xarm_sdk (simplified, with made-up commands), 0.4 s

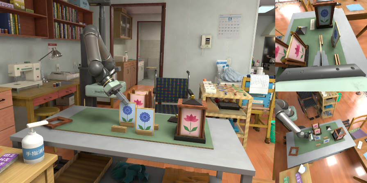R 369 -587 131, 71 0 -71, 0 -100 0, 3. Base. Camera 660 -1552 395, -23 95 -20, 97 24 2
arm.set_servo_cartesian([369.5, -586.9, 131.1, 179.9, -45.0, 0.3])
arm.set_gripper_position(27)
base.move(0.0, 0.0, 0.0)

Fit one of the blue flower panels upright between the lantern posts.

arm.set_servo_cartesian([369.5, -586.9, 146.6, 179.9, -45.0, 0.0])
arm.set_gripper_position(1)
base.move(0.1, 0.0, 0.0)
